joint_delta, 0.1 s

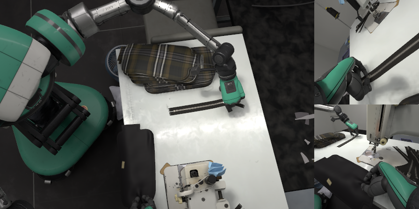R joints 88 22 -49 60 98 -81 -14, 644 -33 14, -46 34 -82, 59 80 0, 0, tips 17 35 124, 16 57 125, 6 44 72, -10 40 65, -21 39 58. L joints -44 116 55 71 126 -45 -53, 688 435 10, 16 14 -98, -75 66 -3, 1, tips 17 -34 107, 19 -55 109, 7 -45 63, -10 -43 56, -22 -42 51. Torso joints 73. Camera 689 -15 1076, -18 25 -95, 80 60 1

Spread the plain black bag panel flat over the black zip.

R497499498498498500498499t499500501i500500501r500500500l500499501 L474526514451521503464499t501492496i502507496m500501501r500500500l500500500
